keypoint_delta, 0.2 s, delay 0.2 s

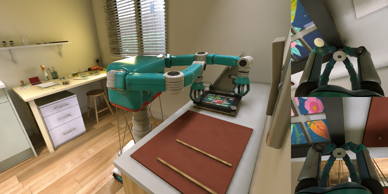R 303 413 886, 0 100 0, -100 0 -1, 23, tips 0 -19 123, 18 0 123, 0 17 123, -18 0 123. L 602 414 920, 0 100 0, 31 0 95, 23, tips 0 19 123, 19 0 123, 0 -18 123, -18 0 123. Base. Camera 472, -3 38 92, 100 8 0

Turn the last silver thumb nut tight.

R501499500472501476524501521t500510495i482500491m500483491r519500490 L500500499514499470487500534t500490496i489500495m500511495r511500495 B500500500
